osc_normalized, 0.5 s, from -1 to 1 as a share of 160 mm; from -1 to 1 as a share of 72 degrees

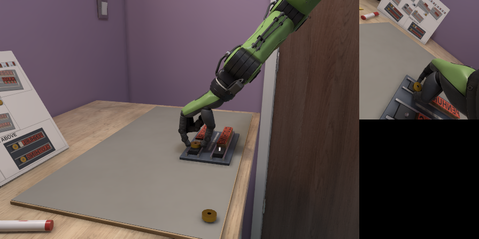R 279 -432 44, 0 0 -100, 64 -77 0, 14, tips 13 26 124, 17 66 125, 6 44 67, -10 40 59. Base. Camera 711 135 320, -53 -79 -29, -83 56 0

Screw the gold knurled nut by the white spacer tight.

[-0.006, 0.002, 0.000, -0.005, 0.012, 0.460, 0.78, 0.011, 0.012, 0.006, -0.007, -0.013, 0.000, 0.000, -0.001, 0.046, 0.000, 0.000, 0.033, 0.000, 0.000, 0.000]
